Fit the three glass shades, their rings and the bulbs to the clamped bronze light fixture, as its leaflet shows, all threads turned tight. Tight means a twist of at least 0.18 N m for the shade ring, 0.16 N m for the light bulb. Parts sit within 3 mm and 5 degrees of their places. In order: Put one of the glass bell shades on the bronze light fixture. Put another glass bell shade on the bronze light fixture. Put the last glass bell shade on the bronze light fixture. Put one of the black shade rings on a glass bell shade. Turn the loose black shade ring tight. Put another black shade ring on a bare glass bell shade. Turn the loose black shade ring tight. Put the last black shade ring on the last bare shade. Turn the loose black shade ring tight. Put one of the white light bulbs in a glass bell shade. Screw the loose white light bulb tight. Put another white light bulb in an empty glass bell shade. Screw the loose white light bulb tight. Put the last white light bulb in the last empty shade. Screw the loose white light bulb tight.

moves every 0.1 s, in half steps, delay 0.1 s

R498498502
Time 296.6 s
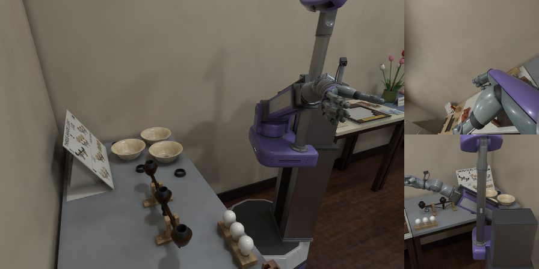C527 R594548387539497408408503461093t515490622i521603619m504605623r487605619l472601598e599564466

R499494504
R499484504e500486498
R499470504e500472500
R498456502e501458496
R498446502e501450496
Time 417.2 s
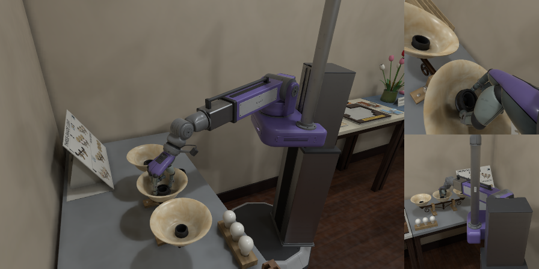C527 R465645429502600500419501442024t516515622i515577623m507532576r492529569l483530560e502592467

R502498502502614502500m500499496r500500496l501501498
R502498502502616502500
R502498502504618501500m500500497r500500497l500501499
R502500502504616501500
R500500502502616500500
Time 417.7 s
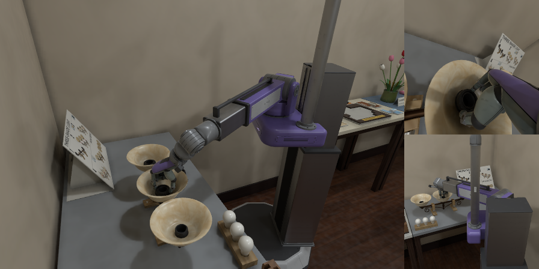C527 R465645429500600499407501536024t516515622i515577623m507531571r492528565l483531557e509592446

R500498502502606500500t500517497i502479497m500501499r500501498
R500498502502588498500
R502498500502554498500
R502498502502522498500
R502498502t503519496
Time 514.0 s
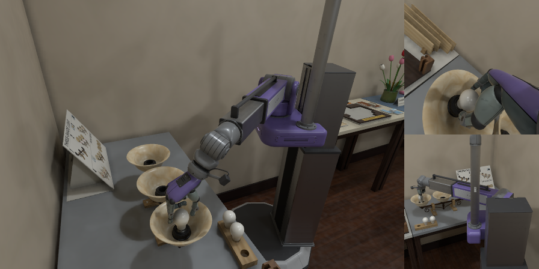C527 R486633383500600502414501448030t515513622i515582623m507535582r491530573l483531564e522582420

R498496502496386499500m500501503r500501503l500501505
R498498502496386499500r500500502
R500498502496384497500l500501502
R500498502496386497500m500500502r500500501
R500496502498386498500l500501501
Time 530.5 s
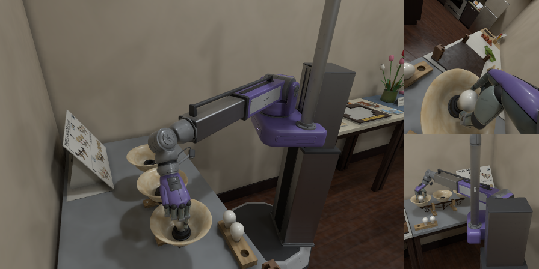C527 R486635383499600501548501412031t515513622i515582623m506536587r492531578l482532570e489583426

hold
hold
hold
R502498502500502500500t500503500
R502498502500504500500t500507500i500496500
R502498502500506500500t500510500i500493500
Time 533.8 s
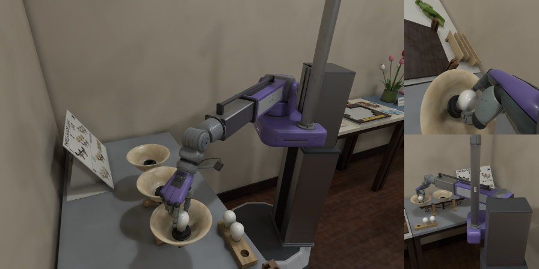C527 R486634383500600500450500414023t512516622i514576623m507533570r492528565l483531557e511583430

Rt501499500i500501500
Rt501494500i500505500m500500504r500501502l500500502
Rt502494500i500507500m499501510r499501505l500500506
Rt502497500i500505500m499501511r499501506l500499507
R500492502m499502510r500500504l500501507
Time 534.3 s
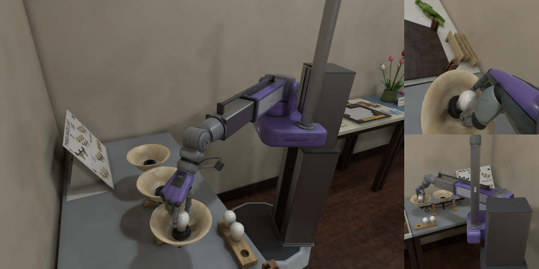C527 R486634383501600500450500414030t513512622i514581623m507533574r492529567l483531559e511583430

R502474502498500502500t501498500i500503500m500503507r500501503l500501504
R503456505495498503500t501495500i501504500r500501503
R510446512488494508500m500501503r500501503l500501502
R515450519482488511500i500502500m500501502r500501503l500501502
R525458529477480514500t500499500r500501503l500501502
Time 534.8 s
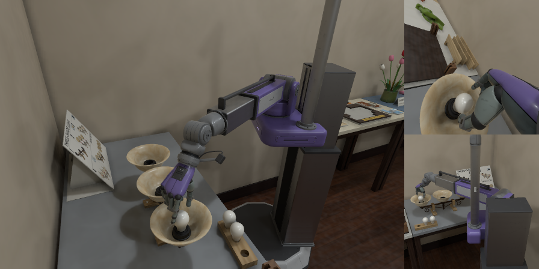C527 R486627384498600497451496413038t515508622i515587623m507536585r492531574l482532565e513578432

R532468535476476516500r500501503l500501505
R537480540476472518500l500500504
R540488545478472520500r500500501
R542496547481470523500
R541502549485470524500
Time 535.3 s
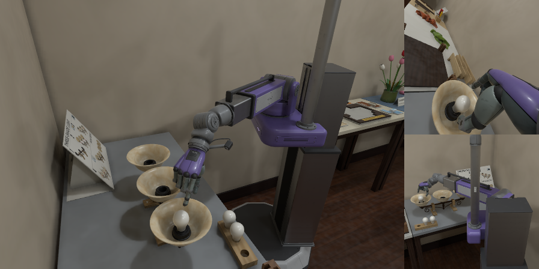C527 R494620391487596476472473408040t515507622i515588622m507536586r492532578l482532570e520579450

R543508549491468523500
R543512549496468522500
R545516552503466517500
R544520554507464514500
R546524554512462511500
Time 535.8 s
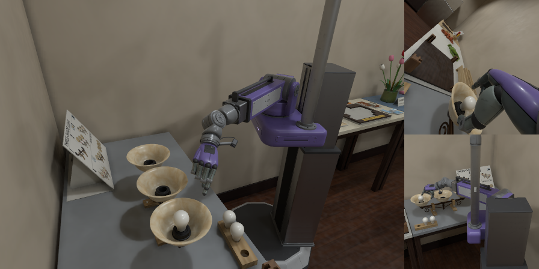C527 R504622403477590464504464407040t515507622i515588622m507536586r492532578l482532570e527585466

R543528551513462507500
R537532548512462500500
R534534544512460492500
R533538539511460488500
R530542535507460487500
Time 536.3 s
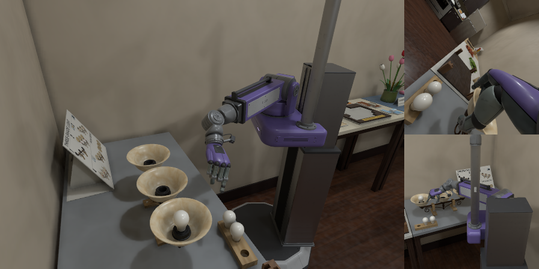C527 R515629415484592465536473411040t515507622i515588622m507536586r492532578l482532570e527588475

R527548528503460486500
R524552521499462485500
R518552512495468485500
R514552503493474484500
R509550494496482489500
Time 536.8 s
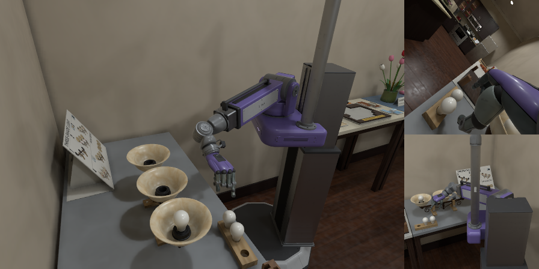C527 R522641421505593463559468426040t515507622i515588622m507536586r492532578l482532570e518599475

R508542489499490494500
R505524493501496496500
hold
hold
R504522493
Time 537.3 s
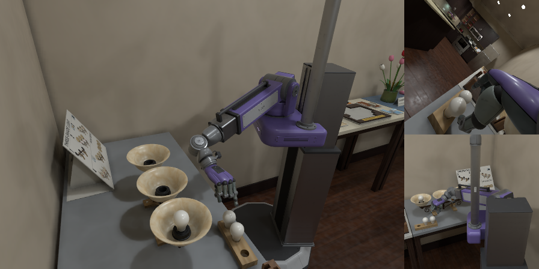C527 R524650419514592462563462432040t515507622i515588622m507536586r492532578l482532570e515608471

R507546483t500503500i500496501
R508554479t500507500i500493501
R507544483t500510500i500490501
R506530489t500509500i500489500
R505520493
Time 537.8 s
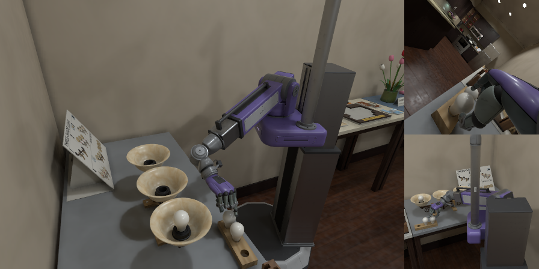C527 R526659415514592463563462432031t515512622i515581623m507536586r492532578l482532570e515616467

R502510498t500504500i500494500
Rt500495500i500493500
Rt501504499i501485499m500499498r500499497l501500498
Rt502514497i503478496m500498496r500499496l501499496
Rt502521496i503480496m500498496r500499496l502499496
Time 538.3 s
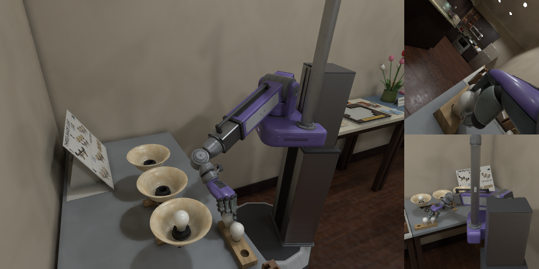C527 R526662414514592463563463432025t515513622i515571623m507536586r492531578l482532570e516618466

Rt502525494i503480495m500498496r500499496l502499496
Rt502527493i503478495m500498496r500499496l502500496
Rt502525494m500499496r500499496l501499496
Rt501522495i502476495m500499496r500499496l501499496
Ri502475494m500499496r500499496l500499496
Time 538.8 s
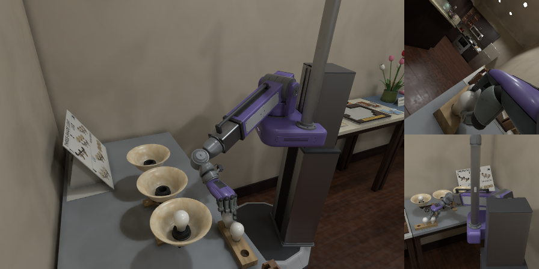C527 R526663414514592463563463432021t515516622i516571623m507533580r492530572l484531563e516618466

Rt502522495m500499496r500499496
R500488500m500499496r500499496
R500470500m500499496r500499496l500501499
R498448502
R493430505500502500500t501523495i504477495m500500497r500500497l500501499
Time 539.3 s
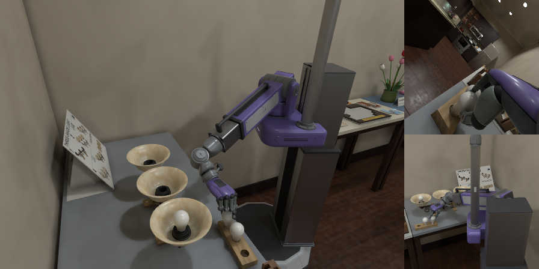C527 R526660414514592463563463432021t516515622i515569623m507532574r492528567l483530558e516616466

R480418508500508500500
R467408512500516500500
R454402513500522500500m500501498r500501498
R446404514500524500500
R438410516498526498500
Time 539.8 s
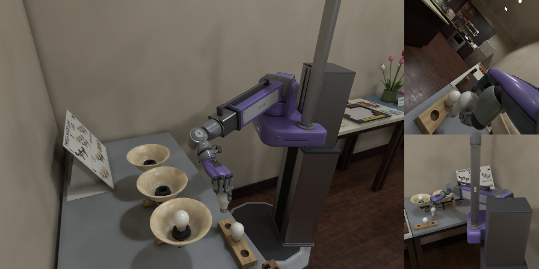C527 R520640416510592462556463426021t515514622i516569623m507532571r492528565l483531557e514599470

R429414518498526500500
R422422521500528500500
R416430522500528500500
R409444525500530500500
R403458525498530502500
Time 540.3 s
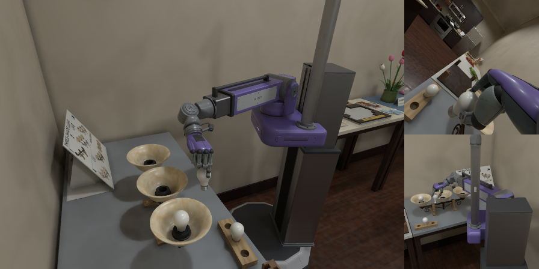C527 R501619420502592461538463415021t515514622i516569623m507533570r492529564l483531557e506582477

R399476527498530502500
R396496528500528502500
R401520527500526502500
R411542525500524502500
R433548519500518502500
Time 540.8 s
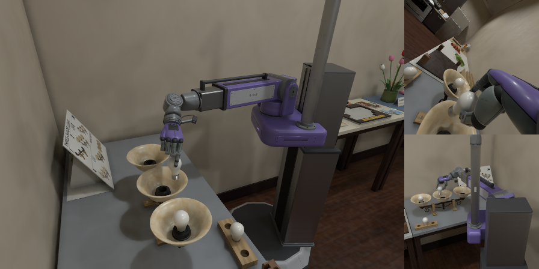C527 R476615426492592461516462409021t515514622i516569623m507533570r492529564l483531557e493579484

R461542513
R485530505500504502500
R497524504
R500518502
R502510502
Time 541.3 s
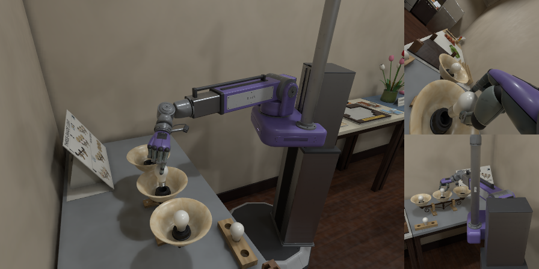C527 R466625429488591461509462408021t515514622i516569623m507533570r492529564l483531557e488587486

Rt503523495i502477495r499500498
hold
hold
hold
hold
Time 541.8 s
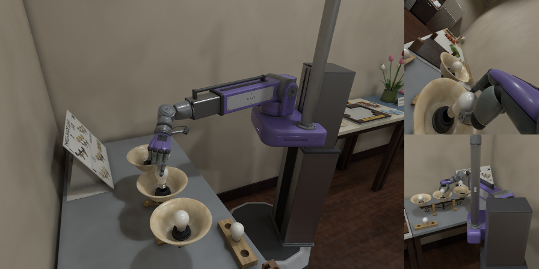C527 R466626429488591461509462408022t517513623i516568623m507533570r492529564l483531557e488589486

hold
R502500500
hold
R502498502
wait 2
R502500500504500501500t500524494i502480495
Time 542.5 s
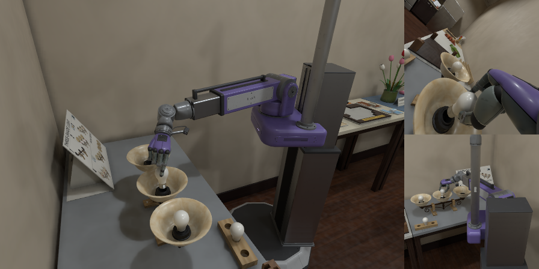C527 R466626429488591461509462408022t517513623i516568623m507533570r492529564l483531557e488589486

R503504496512502502500
R501506494517502505500
R501506496513502505500
R502508500
R502508502502500500500
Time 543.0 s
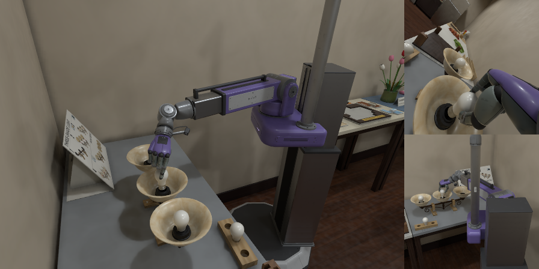C527 R466628428485594470508471405022t516513623i515568623m507533570r492529564l483531557e489587482

R502510500
R502508500
R502508502
R502506502
R502504502
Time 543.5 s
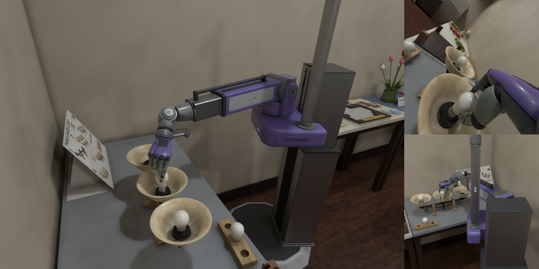C527 R466631428486594471509472404022t516513623i515568623m507533570r492529564l483531557e489589482

R502502502
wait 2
Rt499517496i502485497r500500499
Rt500505499i501496499
R500498502502498500500t500499500i500501500r499500500
R500498500504496499500r499500500
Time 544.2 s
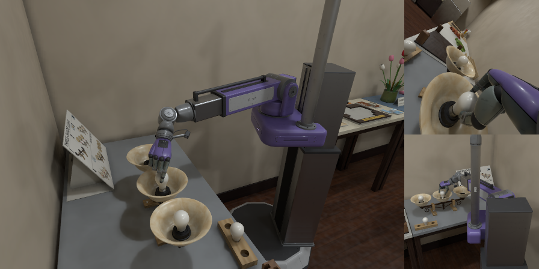C527 R466632428486595471509472404023t516514622i515570623m507533570r492529564l483531557e489590482

R500498500511490496500t500498500r500500499
R500498502517484495500i500499500r500500499
R498496502520480494500t500497500i500502500
R500496502522478492500t499495500i500508500m500500503r500500503l500500502
R500496502522478492500t499495499i500514499m500501510r500501506l500499506
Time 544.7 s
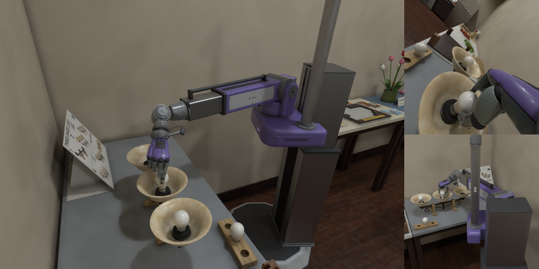C527 R466632428492598481519483403027t516510623i515573623m507533570r492529564l483531557e484586478

R500498502522478492500t499498499m500501507l500500506
R500498502522478492500t499501500i500505500m499502510l500501510
R500498502522480494500t500503500m499503508r499502507
R500496502515486497500t500504500i500498500m500502508r499502507
Rt500504500i500498500m500501503r500501504l500501503
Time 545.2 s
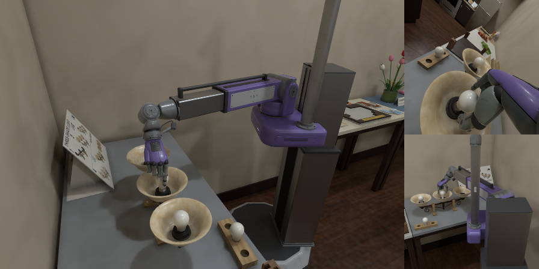C527 R466632429500600499536499407036t515508622i515584623m506535583r492530574l482531567e474582469

Rm500501502r500500502l500501502
Rt500502500r500500501l500501502
R502498500
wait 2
R502500500
hold
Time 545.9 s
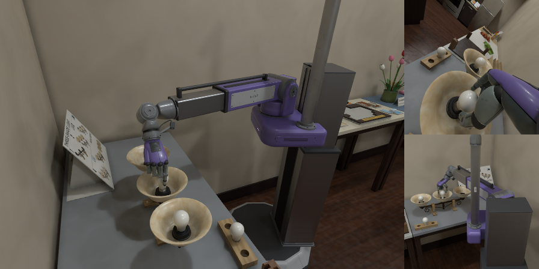C527 R466632429500600500537500407032t515512622i515583623m506536586r491531578l482532570e473581467

R502498500
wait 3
R502498502500502500500t500502500i500495500
R502498502500504500500t500505500i500491500
R502498502498506500500t500509500i500488500
R502498502498508500500t500510500i500494500
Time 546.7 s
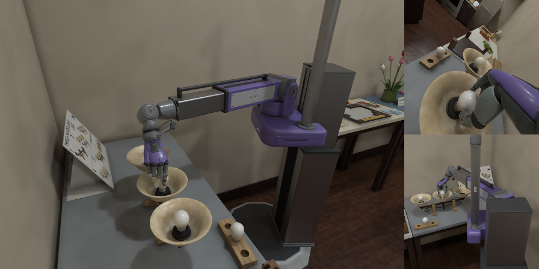C527 R466632428500600500536500407027t515515622i515577623m506536586r491531578l482532570e474581467

R502498502500514500500t500498500i500501500
R502498500500526500500t501505499i501493500m500499499r500500498l501500500
R502498500500554500500t503513497i502484498m500498496r500499496l501499496
R502498502500580500500t503521495i502478496l502499496
R501498504500600502500i502480496m500498496r500499496
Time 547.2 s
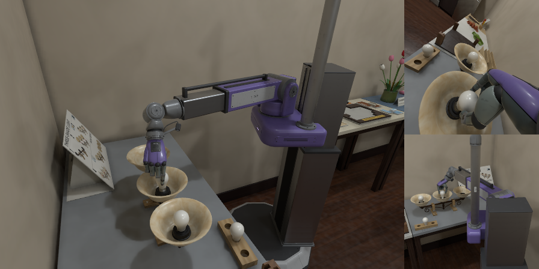C527 R466632428501600500508500400023t514516622i516573623m506535584r491531576l482532568e478581469

R502498502500606502500t503524494i502476495m500498496r500499496l502500496
R504496503500610502500i503476495m500499496r500499496l501500496
R504496503500612502500m500499496r500499496
R504496503502610502500m500499496r500499496l501499496
R504496503502610502500t504522495m500499496r500499496l501500496
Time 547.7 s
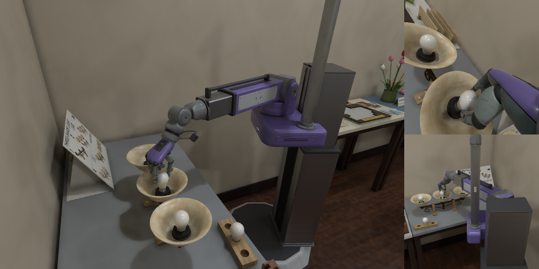C527 R465632429501600500426501433021t513518622i515574623m506533578r492529571l483531562e501582468

R504496503502612502500m500499496r500499496
R504498503502612502500m500499496r500499496l500500498
R504498503502612500500t504521495m500499496r500500496l500500498
R504496503502614500500
R504496501502612500500m500500497r500500497
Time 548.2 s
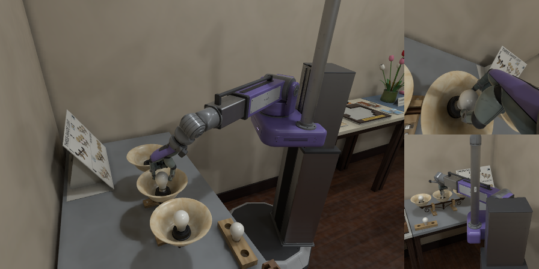C527 R465632429501600499403501522020t515518622i515575623m507532572r492528566l483531557e510582449

R504498501502612500500
R504496501502604498500
R504496499502588498500
R504496499502554498500
hold
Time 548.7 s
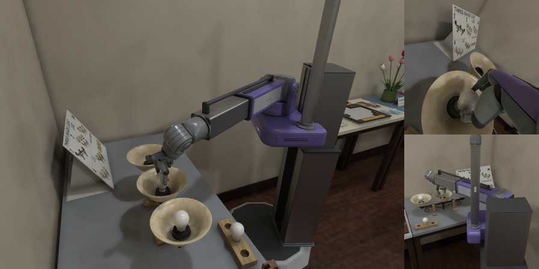C527 R465633429499600499453500588020t516518622i515575623m507532570r492528565l483531556e499582428

hold
hold
R502498502500500500500
Rt501520495m500501500r500501498
hold
hold
R502498502
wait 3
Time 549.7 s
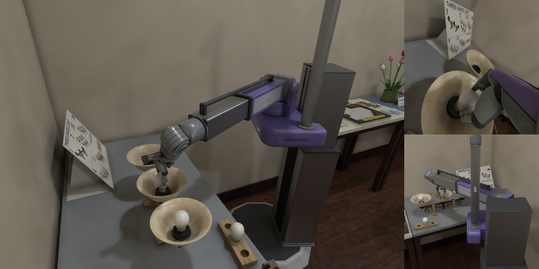C527 R465633429499600500457500590020t516518622i515574623m507533570r492529564l483531556e497582426

R502496500500498500500t500515497i502482497
R504496499500494500500t500504500i501495500r500500499
R504496499500486500500t500499500i500501500r500499500
R504496501500474498500r499500500
R502498502500448500500t500499500i500499500r500500499
R500498502498422500500t500498500i500499500r500501500
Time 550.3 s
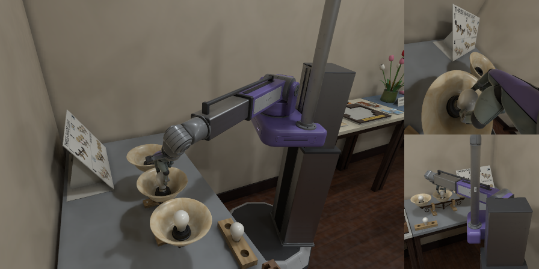C527 R466632429500600501445500584023t516517622i515578623m507533570r492528565l483531556e499582427

R502498502498402500500t500496500i501502500
R502496502498392500500t500494500i501506500m500500503r500500503l500500504
R502498502500386502500t499497500m500501510r499501506l500500505
R499498504498388502500i500503500m500501511l499501510
R499498504498390502500t499501500i499499500m500502511l499500506
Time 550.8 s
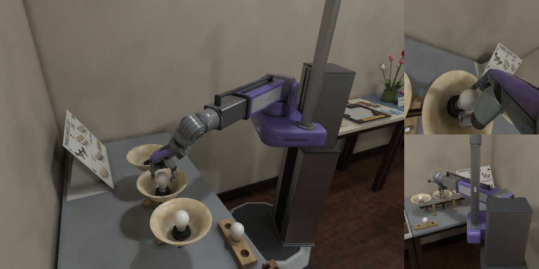C527 R466633429501600501401501511031t516512622i516583623m507533576r492529569l483531560e509582446

R499496504496388501500m500503508r500501503
R501496504496386501500m500501503r500501503l500500505
R499496504496388499500m500501503
R498498502498390500500m499501502r500501503
R498498502498388500500r500501503l501501502
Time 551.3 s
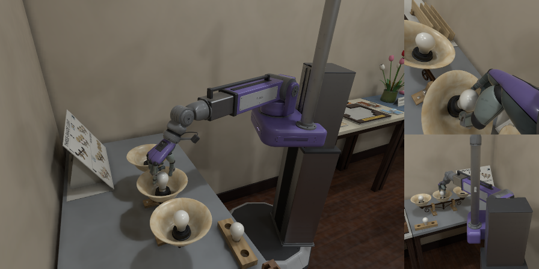C527 R466632429500600501434501425030t515513622i515582623m507535585r492531575l482531568e502582467

R500498502496386499500l501501502
R500496502496388497500
R500496502498398498500
R500496502498410498500l500501501
R502498502498446498500
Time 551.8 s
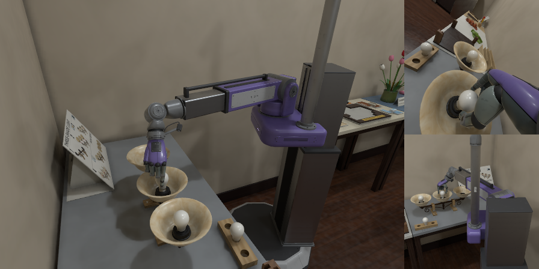C527 R466632429499600501521501402031t515513622i515582623m506536587r492532578l482532570e480582470

hold
R501498504500496498500
hold
hold
R502498500500502500500t500503500
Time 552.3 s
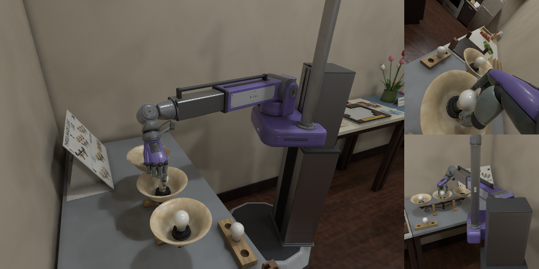C527 R465632429500600500537500407031t515513622i515582623m506536587r492532578l482532570e473582467

R502498500500504500500t500507500i500496500
R502498502500506500500t500510500i500493500
R502498502500508500500t500501500i500491500
R502496502500514500500t500496500i500492500
R502498500500526500500t501501499i501500500r500499500
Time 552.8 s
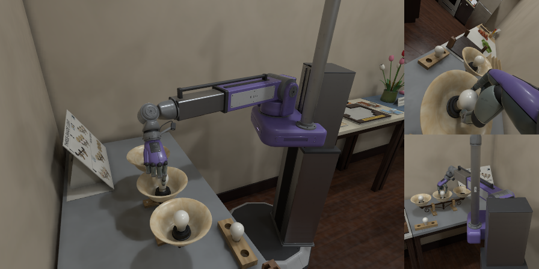C527 R465632429500600500532500405025t515516623i515576623m506536587r492532578l482532570e474582468

R502498502500554500500t501511497i501492499m501499497r500498497l501500498
R501498504500580500500t502520496i502484498m501498496r500499496l501499496
R502498502500598502500t502519495i502482497m501498496r500499496l502499496
R502496502500608502500t503523494i502476495m500498496r500499496l502499496
R502496502500610502500m500498496r500499496l502500496
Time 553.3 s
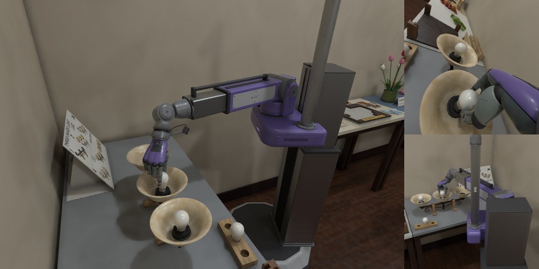C527 R465633429501600501474501403021t514518621i516575623m507534583r492531575l483531566e487582471

R502496502500612502500t503523495m500498496r500499496l501499496
R502496502499612504500i503478496m500499496r500499496l501499496
R502496502499612504500m500499496r500499496l500499496
R502496502502610502500m500499496r500499496
R502496500502612502500m500499496r500499496
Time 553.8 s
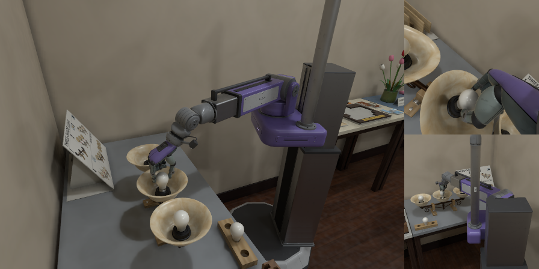C527 R465633429501600499406501466019t514519622i516575623m507532577r492529569l484530560e506582462

R502496500502612502500m500499496r500500496l501501498
R502496502502612502500
R500496502502612500500
R500496502504610501500t504522494m500501498r499500497
R502496502504602501500
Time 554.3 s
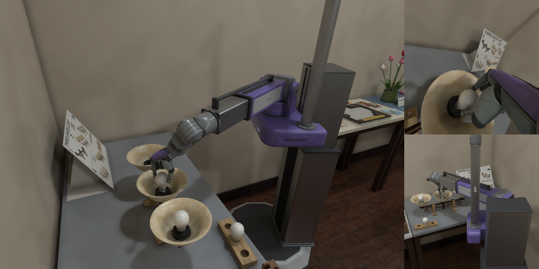C527 R465633429500600499418501558019t514519622i516575623m507531572r492529566l484531557e507582439

R502496502502588498500
R502496502502556498500
hold
hold
hold
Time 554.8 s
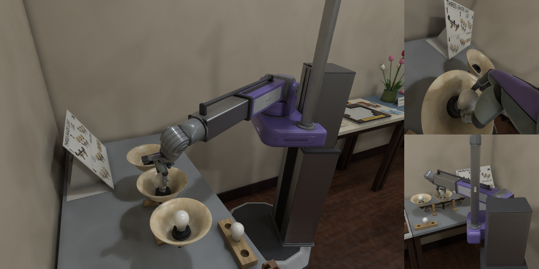C527 R466633429500600500457500590019t515519622i516575623m507532571r492529565l483531557e497582426

hold
Rt504523494m500500499l500500501
R500494502
hold
R499494504
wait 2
Rt504517496i501483497
R500494502500496500500t501506499i500494499r500500499l501500500
R500494502500486500500t500499500i500501500r501500500l500499500
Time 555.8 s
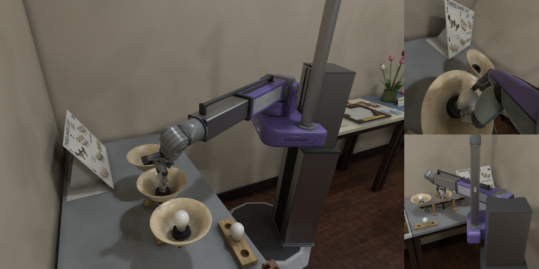C527 R465633429500600500457500590020t515518622i516575623m507532570r492528565l483531557e497582426

R500494502500472502500r499500500l500500501
R500496502500446502500i501501500r499500500l500500501
R502498502500420500500t499500500l500501500
R504498503500402500500t499498500i500503500
R502498502500394500500t499496499i499505500m500501505r500500503l501500503
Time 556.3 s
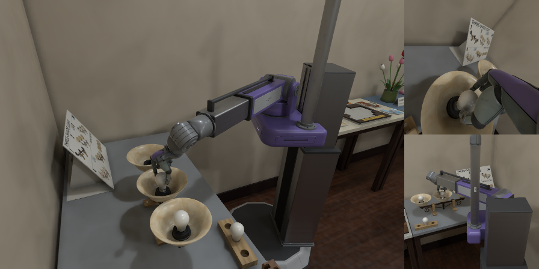C527 R465633429501600500423500563024t515515622i516577623m507532570r491528565l482531557e503582433

R502498500498388502500m500502510r500501507l500501505
R502498500498388502500t500499500m499503513r500501505l500501507
R504498503498386502500m499503510r500501503l500501510
R502498502498388500500m500502507r500502506
R502498502496388499500m500501503r500502506
